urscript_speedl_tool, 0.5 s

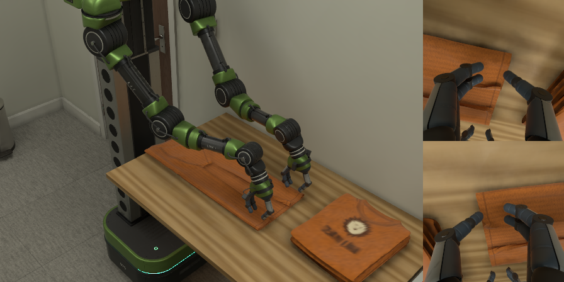R 167 1271 1356, -4 100 5, -68 -6 73, 34, tips 0 -26 145, 12 25 146, -12 25 146. L 317 1270 1502, -5 100 4, 77 6 -64, 34, tips 0 26 145, 12 -25 147, -12 -25 146. Base. Camera 2109, 0 58 82, 100 0 0

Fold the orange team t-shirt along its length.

speedl(in_tool([0.000, -0.011, 0.011, -0.02, 0.01, 0.00]), a=5) # right
rq_move(186) # right
set_thumb([0.000, 0.000, 0.000]) # right
set_index([0.000, 0.000, 0.000]) # right
set_middle([0.000, 0.000, 0.000]) # right
speedl(in_tool([-0.001, 0.013, 0.013, 0.02, 0.00, 0.01]), a=5) # left
rq_move(187) # left
set_thumb([0.000, 0.000, 0.000]) # left
set_index([0.000, 0.000, 0.000]) # left
set_middle([0.000, 0.000, 0.000]) # left
set_base([0.000, 0.000, 0.000])
